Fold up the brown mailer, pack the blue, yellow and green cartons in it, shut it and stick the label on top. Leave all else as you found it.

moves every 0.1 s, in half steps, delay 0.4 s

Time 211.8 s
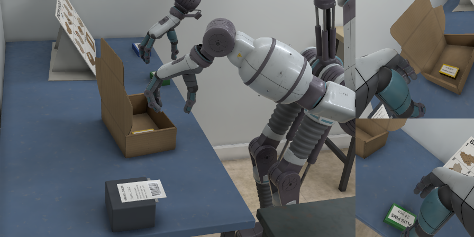C530 R496699716500600500408500461093t522501653i530615655m506614655e547615836 L509673567500600500598500481062t521483653i530401655m506401654e638662548

R501556502t500505500
R503570501498498501500t500505500i500495500m500495500
R500568500t500505500i500495500m500495500
R502556499t500505500i500495500m500495500
R500542500t500505500i500495500m500495500
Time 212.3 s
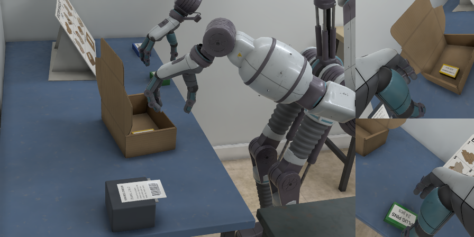C530 R496704717501600501408501462087t522504653i530611655m506611655e547617835 L509673567500600500598500481062t521483653i530401655m506401654e638662548

R500522500t500505500i500495500m500495500
Rt500504500i500495500m500495500
Rt500504500i500495500m500495500
Rt500504500i500495500m500495500
Rt500504500i500495500m500495500
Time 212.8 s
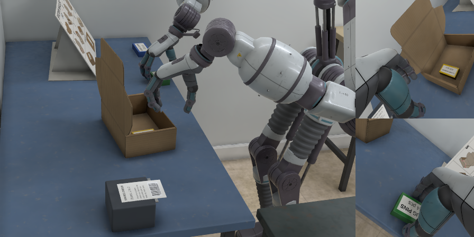C530 R496719717500600500408500461072t522511653i530604655m506604655e548624833 L509673567500600500598500481062t521483653i530401655m506401654e638662548

Rt500504500i500495500m500495500
Rt500504500i500495500m500495500
Rt499504500i500495500m500495500
Rt499504500i500499500m500499500
Rt500503500i500498500m500499500
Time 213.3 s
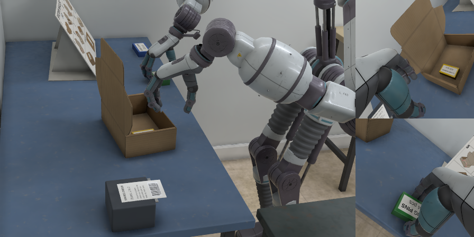C530 R496719716500600500408500461058t522518653i530596655m506596655e548625832 L509673567500600500598500481062t521483653i530401655m506401654e638662548

Rt501508499i500495499m500498499
Rt501512499i500492499m500496499
Ri500493499
Rt501512499i500491499m500494499
hold
R500490500t501512498
R500478500e495484503
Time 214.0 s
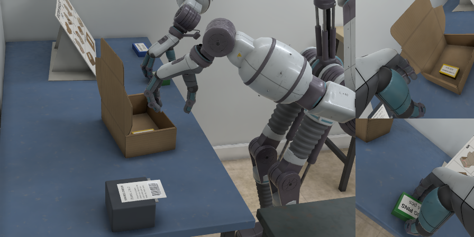C530 R496719716500600500408500461050t522521653i530592655m506592655e548625832 L509673567500600500598500481062t521483653i530401655m506401654e638662548

R500454500
R500432500
R499410498
R498398489
R493414458
R486444424e444528452
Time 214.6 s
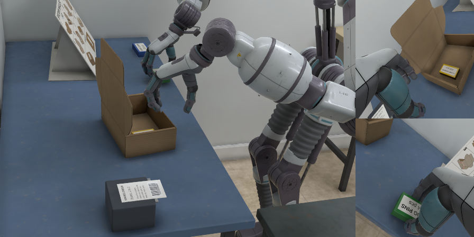C530 R496714716500600500408500461050t522521653i530591655m506591655e548622833 L509673567500600500598500481062t521483653i530401655m506401654e638662548

R483474400e429554426
R479490391502498499500e429564412
R480498388e433564403
R481498389e438558400
R482498391e442552399
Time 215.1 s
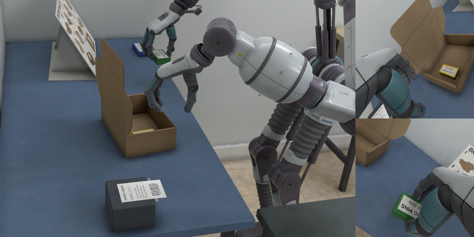C530 R495692708500600499408499461050t522521653i530591655m506591655e542619831 L509673567500600500598500481062t521483653i530401655m506401654e638662548

R482498391e449546398
R482498391e452538396
R482498391e456532395
R479498391e463528394
R479496391499498503500e467522393
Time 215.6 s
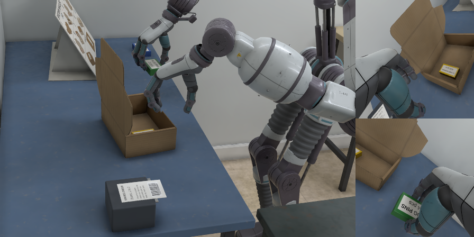C530 R489692678501600500408501460050t522521653i530591655m506591655e524635804 L509673567501600500598499481062t521483653i530401655m506401654e638662548

R482498391e470518394
R482498391e475514395
R482500391e481510394
R481504397e487506400
R489542425e501518429
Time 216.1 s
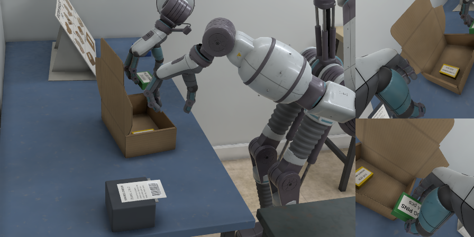C530 R484691648500600501409501460050t522521653i530591655m506591655e513643775 L509673567500600500598500481062t521483653i530401655m506401654e638662548

R493578455e515532460
R497596483e524538485
R499594498e525536499
R500578504e522530505
R503558505e518522506
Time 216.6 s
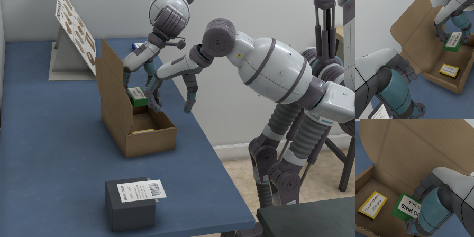C530 R479695621500600501409501459050t522521653i530591655m506591655e509646747 L509673567500600500598500481062t521483653i530401655m506401654e638662548

R499528503
hold
hold
hold
R501504502t501510499i500494499m500497499
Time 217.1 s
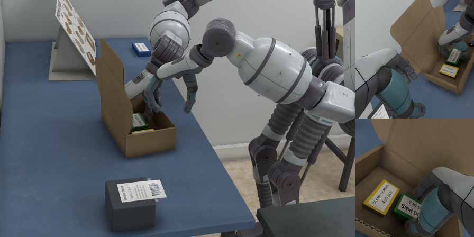C530 R479717618500600501409500459050t522521653i530591655m506591655e515655744 L509673567500600500598500481062t521483653i530401655m506401654e638662548

Rt500503500i500498500m500499500
Rt500499500i500501500m500501500
hold
Rt500499500i500501500m500501500
R500498500t500499500m500501500
R500472500t500497500i500503500m500503500
R500442500t500494500i500508500m500508500
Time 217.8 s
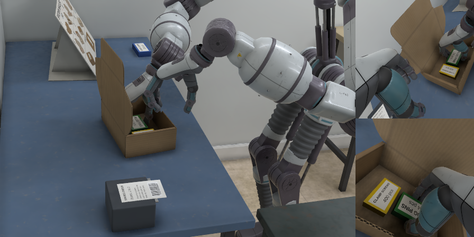C530 R479718618499600500409500459052t522520653i530592655m506592655e515655745 L509673567500600500598500481062t521483653i530401655m506401654e638662548

R498414501t500492500i500511500m500510500e475466506
R500406507t500491500i500511500m500510500e472460508
R498408527t500490500i500510500m500510500e476462526
R499424552t500489500i500509500m500510500e485468552
R497456582i500508500m500508500e496478578
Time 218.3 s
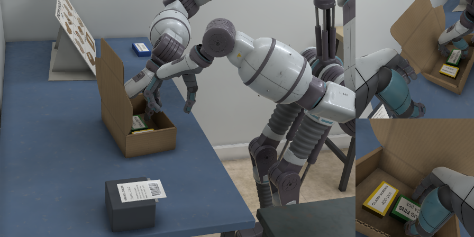C530 R479712618499600500409499459060t522516653i530597655m506597655e514654745 L509673567500600500598500481062t521483653i530401655m506401654e638662548

R497484601i500504499m500505499e509484595
R496500608501502497500t500500499e517486604
R495500606t500501500e521482602
R497502605e525480602
R497500605500502500500e528476603
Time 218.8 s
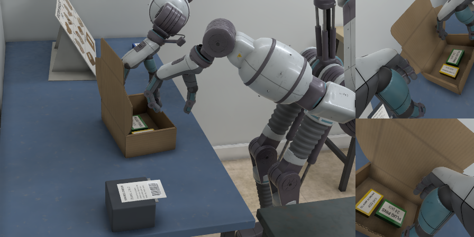C530 R479691629499600500409499459092t522501653i530613655m506613655e509645756 L509673567500600500598500481062t521483653i530401655m506401654e638662548

R495500606e532472600
R495502606502502499500e537468597
R495500606e539462593
R497500605e543458593
R497504605501502497500e547458591
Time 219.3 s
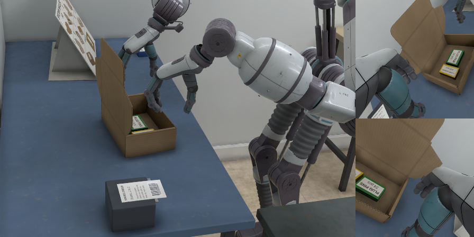C530 R478691658499600499408499460094t521501653i530615654m506615654e515640785 L509673567500600500598500481062t521483653i530401655m506401654e638662548

R494498605e551452586
R497500605500502500500e554448584
R497500605e556444579
R497502605e557444573
R495500606500502500500e559440569
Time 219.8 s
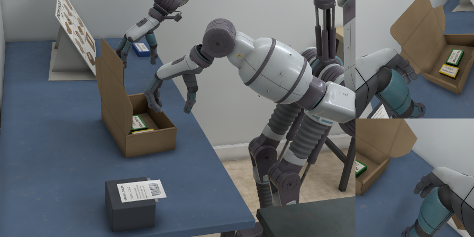C530 R476691687500600500408500462094t521501653i530615654m506615654e527630811 L509673567500600500598500481062t521483653i530401655m506401654e638662548

R497502605e558438563
R497500605
R495500606501502497500
R495498606
R495500606500502500500
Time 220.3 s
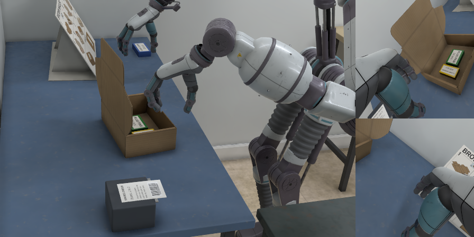C530 R475692716499600500407499463094t521501653i530615654m506615654e542615832 L509673567500600500598500481062t521483653i530401655m506401654e638662548

R497502605
R497500605500502500500
R497500605
R495500606
R495502606500502500500
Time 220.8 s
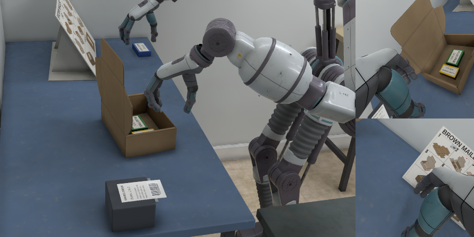C530 R474691745500600500407500464094t521501653i530615654m506615654e558597846 L509673567500600500598500481062t521483653i530401655m506401654e638662548

R496506604
R496514596500502500500
R498534569
R500548538
R500536514
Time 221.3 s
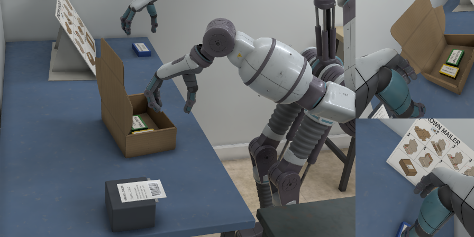C530 R473692774500600500406500465094t521501653i530615654m506615654e571582852 L509673567500600500598500481062t521483653i530401655m506401654e638662548

hold
hold
hold
R502500499
hold
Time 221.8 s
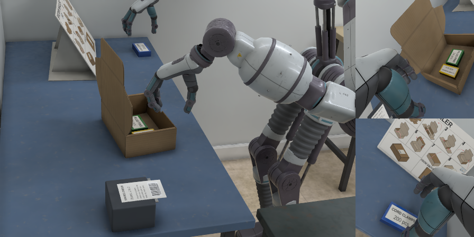C530 R472700790500600500406500466094t521501653i530615654m506615654e573579853 L509673567500600500598500481062t521483653i530401655m506401654e638662548

R500516500t500503500i500495500m500496500
R501544502499502498500t500505500i500493500m500495500
R502566503i500493500m500495500
R502572503t500504500i500494500m500495500
R501564502t500504500i500494500m500495500
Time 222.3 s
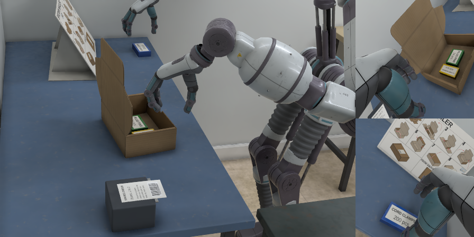C530 R472699790500600500406500466094t521501653i530615654m506615654e573579853 L509673567500600500598500481062t521483653i530401655m506401654e638662548

R501550502t500504500i500494500m500495500
R500530500t500504500i500494500m500495500
R502514499t500504500i500495500m500495500
Rt500504500i500495500m500495500
Rt500504500i500495500m500495500
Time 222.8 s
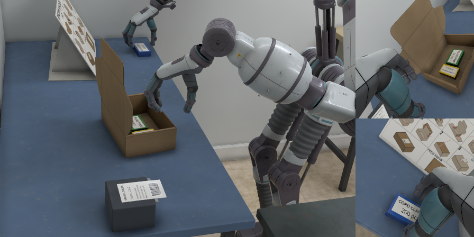C530 R473715791501600499406500466079t522507653i530604654m506608654e568588851 L509673567500600500598500481062t521483653i530401655m506401654e638662548

Rt500504500i500496500m500495500
Rt500504500i499500500m500495500
Rt500505500i500501500m500495500
Rt500505500m500495500
Rt500505500m500495500
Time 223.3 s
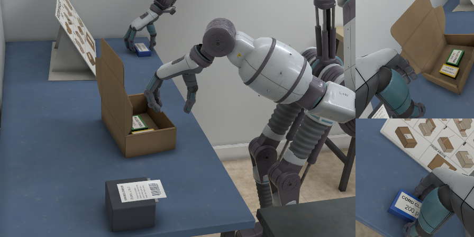C530 R473719791500600499406500467064t522513653i530596654m506600654e567590851 L509673567500600500598500481062t521483653i530401655m506401654e638662548

Rt500502500i500499500m499500500
Rt500507499i500496500m500499499
Rt500511499i500493500m500497499
Rt500511499i500493499m500496499
Rt500512499i500492499m500494499
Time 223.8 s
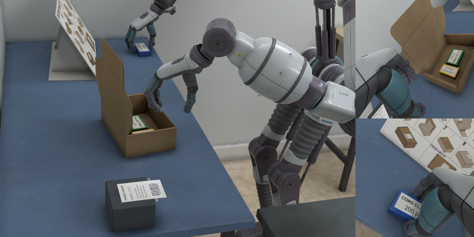C530 R473719791500600499406500467056t522518653i530596654m506594655e567590851 L509673567500600500598500481062t521483653i530401655m506401654e638662548

Rm500493499
R499494498
R499484498m500494499
R500466500
R500444500
R501420497
R501402497
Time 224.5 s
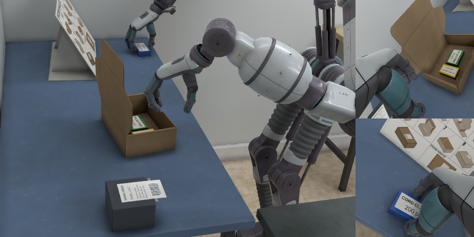C530 R473719791500600499406500467053t521520653i530593654m506593655e567590851 L509673567500600500598500481062t521483653i530401655m506401654e638662548

R500406474500498500500e529464508 Le500498500
R503430440
R504458408
R505484394502498499500
R502496388
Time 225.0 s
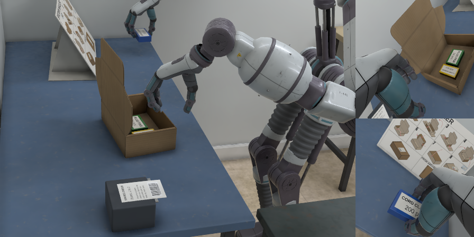C530 R473699790500600500406500467053t521520653i530593654m506593655e572580853 L509673567500600500598500481062t521483653i530401655m506401654e638662548

R503500387500498500500
R506500388
R506498388498498501500
R504500389
R503500387500498500500
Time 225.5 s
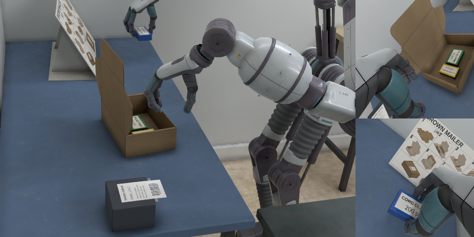C530 R474692764500600500406500465053t521520653i530593654m506593655e568585851 L509673567500600500598500481062t521483653i530401655m506401654e638662548

R503498387e436564453
R506498388500498500500
R504498389
R507500390500498500500
R506500388
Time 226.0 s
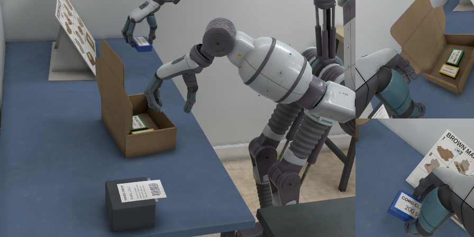C530 R475692733500600500407500464053t521520653i530593654m506593655e554603843 L509673567500600500598500481062t521483653i530401655m506401654e638662548

R504500389e437558421
R504498389500498500500t501513498i499493499e439552416
R505498386e443552411
R506500388e447550406
R504498389498498501500e452546403
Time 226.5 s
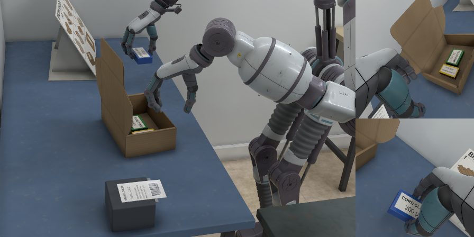C530 R477692703500600500407500463053t521520653i530593654m506593655e537621825 L509673567500600500598500481062t521483653i530401655m506401654e638662548

R504498389e455540401
R506498388501498502500e459536396
R506498388501498502500e463532394
R506498388e468528395
R507500390e473526395
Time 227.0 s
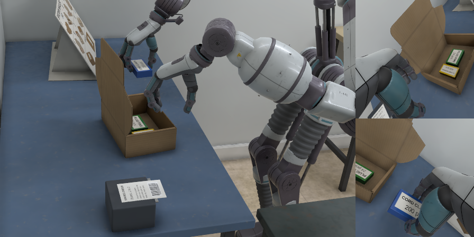C530 R478692672501600500408500462053t522520653i529593654m505593655e521635801 L509673567501600500598499481062t521483653i530401655m506401654e638662548

R504498389498498501500e476520393
R504500389e480516392
R505498391e485512392
R506506395500498500500e492510397
R506526403e500514406
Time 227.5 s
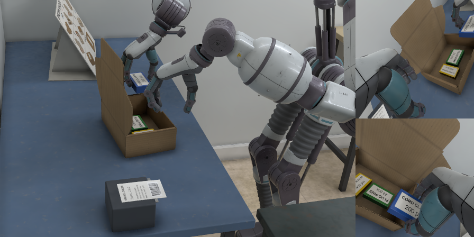C530 R480691642500600500408500461053t522520653i529593654m505593655e512643771 L509673567500600500598500481062t521483653i530401655m506401654e638662548

R505550429e511522434
R503578467e520532471
R500584496e522532498
R499570506e520528506
R500540504e513516506
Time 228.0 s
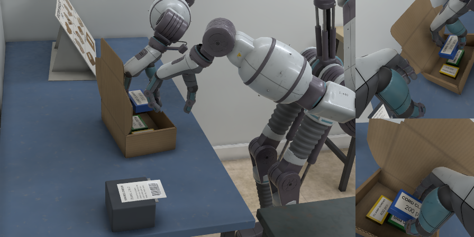C530 R482696614501600501409501459053t522520653i529593654m505593655e509647742 L509673567501600500598500481062t521483653i530401655m506401654e638662548

R501518502e506508506
Re500502504
hold
hold
hold
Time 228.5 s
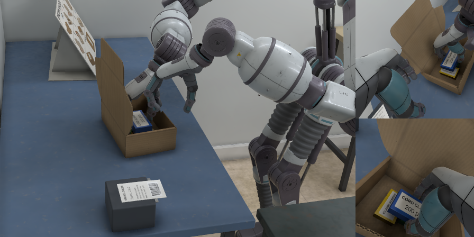C530 R482712612501600500409501459053t522520653i529593654m505593655e513653738 L509673567500600500598500481062t521483653i530401655m506401654e638662548

hold
R501498502t499512499m501495499
hold
hold
R500500500
hold
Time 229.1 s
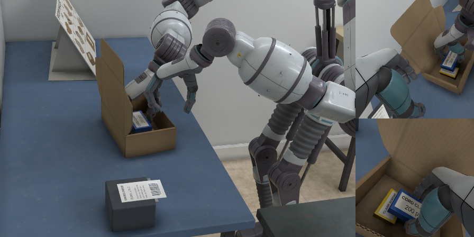C530 R482712612501600500409500459053t522520653i529593654m505593655e514654738 L509673567500600500598500481062t521483653i530401655m506401654e638662548

R500500500t500509499i500495499m500496499 L498498501500502500500
R500500500t500503500i500498500m500499500 L493492504499516503500
R500502500t500499500i500501500m500501500 L488488507499528506500
L485484509498534508500
Ri500501500m500501500 L483484511498534508500
Rt500499500i500501500m500501500 L483484511498534508500
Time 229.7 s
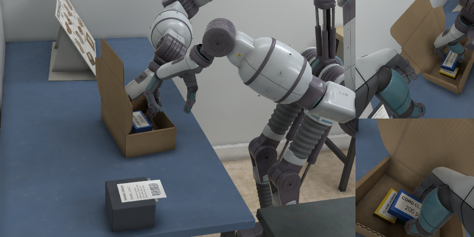C530 R482712612501600500409501459053t521520653i529593654m506593655e514654739 L509673567500600500598500481062t521483653i530401655m506401654e638662548

R500496500t500497500i500503500m500503500 L484484508500536507500
R500470500t500494500i500507500m500507500 L484484508500536507500
R498440501498498501500t501492500i500510500m500510500 L484484508498534508500
R495422508499488503500i500508500m500508500e475462520 L484486508497534507500
R493420519500478504500t500497500e471452537 L484490508499534506500
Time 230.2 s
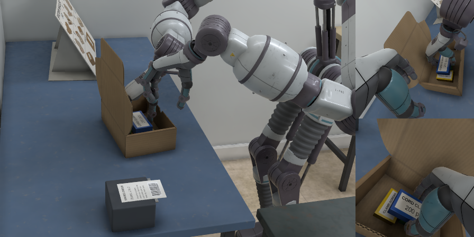C530 R482713612500600500409501459057t521517653i530595655m506595655e514654739 L505669570493600499588505452062t521483653i530401655m506401654e633659546

R488432526499470506500i500502500e475454551 L480488505500534507500
R487452529498464504500e480462559 L480490505500534507500
R487466529498464504500t500501500e485466559 L479492504497534507500
R487470529499464506500e489464558 L479490501497534507500
R486474530499464506500e491462557 L478490499497534507500
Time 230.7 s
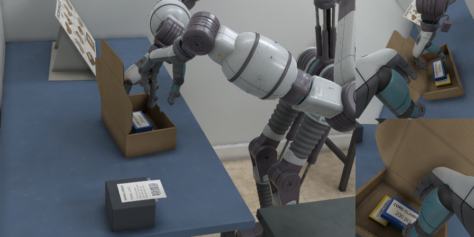C530 R481697613498600500412498452076t521509654i530605655m506606655e509647743 L500665572486599500567510426062t521483653i530401655m506401654e625656545

R487476529497462507500 L478496499500536507500
R487478529496462505500 L478498499500536507500
R486478530498464504500 L477496498497534507500
R484476531499464506500 L475494497497534507500
R486476530499462506500 L475498497497534507500
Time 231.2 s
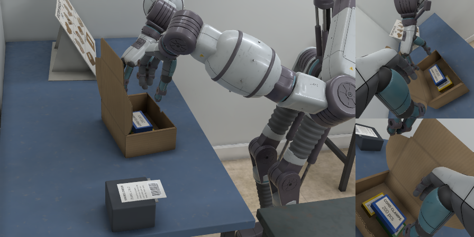C530 R477687621492600497434493426076t521510654i530606655m506606655e505637758 L494662572479598504538512408062t521483653i530401655m506401654e614653545

R486476530498462504500 L475498494497534507500
R486478530496464505500e493452537 L475498494497534507500
R486478530496464505500e495454534 L475498494497534507500
R486476530499464506500 L475500494497534507500e454466502
R485474528499464506500 L474498495497534507500e458454493
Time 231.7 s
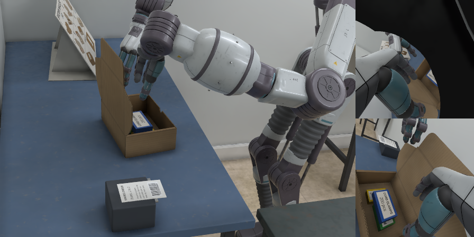C530 R474680629488599492464488407076t521510654i530606655m506606655e503626771 L487662572474596510505512401062t521483653i530401655m506401654e601650547

R487478529499462506500 L478498495497532507500e463454493
R486480530498462504500 L486500497498520504500e478472495
R485474528498464504500
R485478528499464506500
R485478526499462506500 L502498499
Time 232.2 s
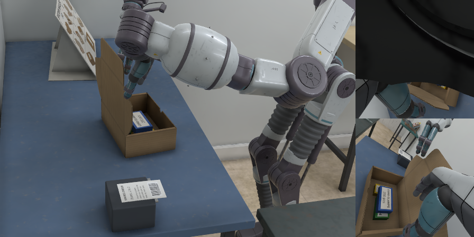C530 R470673636485598486498485401076t521510654i530606655m506606655e502615780 L480661571472594517472509404062t521483653i530401655m506401654e588642548

R482480520499462506500
R481484514499464506500
R477486509499464506500
R476488503499464506500
R475490497500464507500e483494454
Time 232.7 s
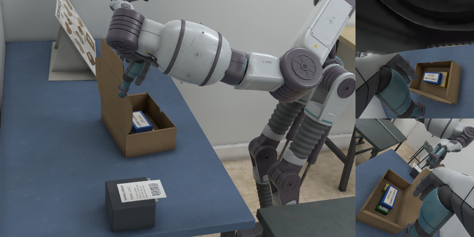C530 R466667644486597479533484407076t521510654i530606655m506606655e503614783 L479661571472594518463507407062t521483653i530401655m506401654e585638548

R473492491500464507500e482490448
R472492485500464507500
R472500482501464506500
R469500477501464506500
R466496476500464507500
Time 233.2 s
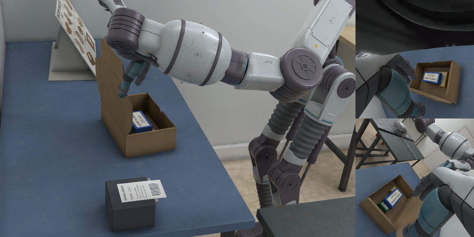C530 R460663646488595472564485424076t521510654i530606655m506606655e500615775 L479661571472594518463507407062t521483653i530401655m506401654e585638548

R468496475500464507500
R471498476500468507500
R482500485500480504500
hold
hold
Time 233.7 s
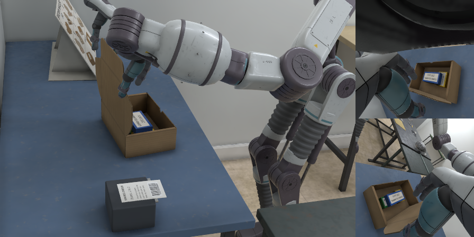C530 R452662640493594467587489451076t521510654i530606655m506606655e496614756 L478661570472594518463507407062t521483653i530401655m506401654e585638548

R501500502
hold
hold
R499502498 L499502498
R499502498 L499502498
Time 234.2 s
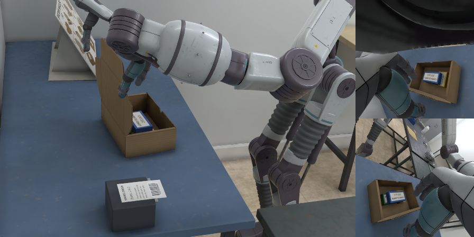C530 R449661637496594466594492466076t521510654i530606655m506606655e494612745 L479661570472594518463507407062t521483653i530401655m506401654e585638548

hold
hold
R502508499i500498500m500498500e497496499 L501508502t500498500i500502500m500501500
R501516497503502501500t500504500i500495500m500495500 L499516503501498497500t500495500i500505500m500505500e505496492
R499522498t500508500i500492500m500491500 L499522503t500492500i500508500m500508500e505490490
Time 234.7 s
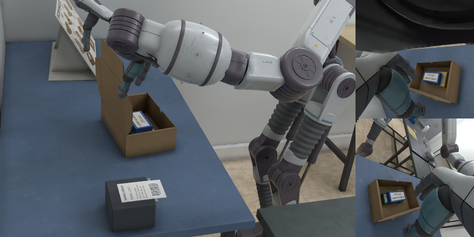C530 R448662637496594466594492466076t521510654i530606655m506606655e494612745 L478661570472594518463507407062t521483653i530401655m506401654e585638548

R499522498503502498500t500510500i500490500m500490500 L498520501501500497500t500496500i500505500m500505500e505492492
R499524498t500510500i500489500m500489500 L498524501501500497500t500496500i500505500m500505500e502500499
R502530499503502498500t500510500i500495500m500494500 L499528503501498497500t500497500i500504500e500506504
R502528499t500503500i500495500m500495500 L500526504499498498500t500497500i500503500m500503500
R501522497502502499500t500503500 L499522503499498498500t500499500m500501500
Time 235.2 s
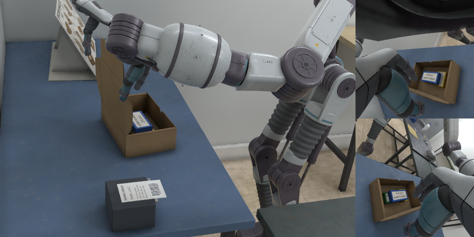C530 R448665637495594467593493464064t521515654i530600655m506599655e494612745 L478665571473595518464508407050t521478653i530407655m506407654e586637547

R502526499502502496500t500500499i500499500 L500526504500498496500t500495500i500504500m500502500
R500522500t500506499i500497499m500498499 L499524503t500498500i500499500m500500501
R497516499502500499500t500502500i500499500m500500499 L498518501499500498500i500499500
R499516498502502499500t500503500i500498500m500499500 L499514503501498497500m500499500
R503510498502510499500t500499500i500500501m500501500 L500508504501490497500
